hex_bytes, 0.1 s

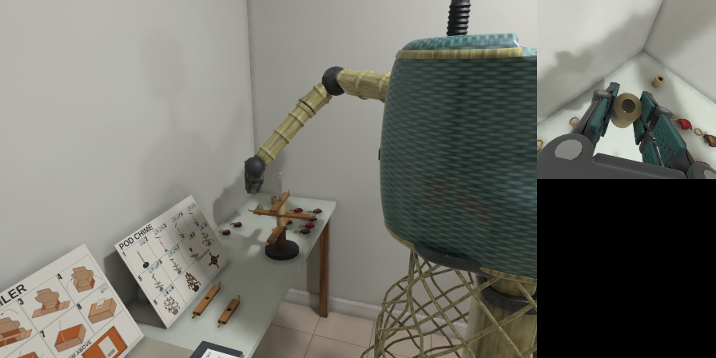R -96 617 1672, -10 65 76, 99 1 12, 32. Base. Camera 803, -1 33 94, 100 4 0

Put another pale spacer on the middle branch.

80784C6A68167E97ECFFF800800800
